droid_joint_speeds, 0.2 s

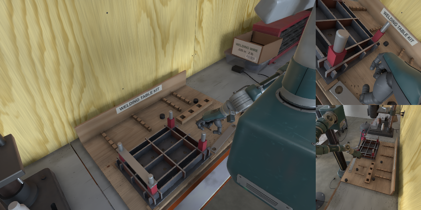R joints 38 87 -83 135 17 -35 66, 335 -216 71, -3 9 -100, 95 32 0, 25, tips 16 19 106, 16 75 108, 6 43 74, -10 40 66, -22 39 59. Torso joints 795. Base. Camera 25 371 749, 58 -53 -62, -70 -71 -6

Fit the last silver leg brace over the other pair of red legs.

[-0.34, 0.43, -0.22, 0.10, -1.18, -0.09, 1.25, 0.74, 0.000, 0.000, 0.000, 0.000, 0.000, 0.000, 0.000, 0.000, 0.000, 0.000, 0.000, 0.000, 0.000, 0.000, 0.000, 0.000, 0.000, 0.000, 0.00]
